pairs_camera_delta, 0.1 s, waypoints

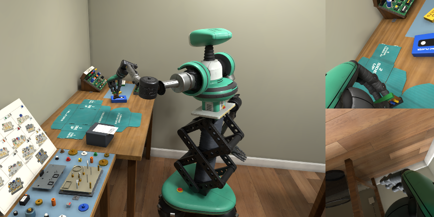R 608 372 1967, 60 37 -71, 47 55 69, 96, tips 15 -12 123, 21 106 124, 4 106 125, -13 107 122, -28 104 102. L -303 -109 1651, -7 92 40, 83 27 -48, 4, tips 16 -36 124, 24 -53 126, 6 -55 125, -10 -43 55, -22 -42 51. Base. Camera 1546, 7 -91 -41

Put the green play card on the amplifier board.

R: position x=+0 y=+0 z=+0 rotation rx=+0.0 ry=+0.0 rz=+0.1 thumb thumb_x=+0 thumb_y=+0 thumb_z=+0 index index_x=+0 index_y=+0 index_z=+0 middle middle_x=+0 middle_y=+0 middle_z=+0 ring ring_x=+0 ring_y=+0 ring_z=+0 little little_x=+0 little_y=+0 little_z=+0 | L: position x=+2 y=+0 z=-1 rotation rx=+0.6 ry=-0.7 rz=+0.1 grip=-3 thumb thumb_x=+2 thumb_y=-12 thumb_z=-3 index index_x=-2 index_y=+7 index_z=-3 middle middle_x=+0 middle_y=+5 middle_z=-2 ring ring_x=+0 ring_y=+0 ring_z=+0 little little_x=+1 little_y=+1 little_z=+0 | base forward=+17 left=-12 turn_left=-6.0
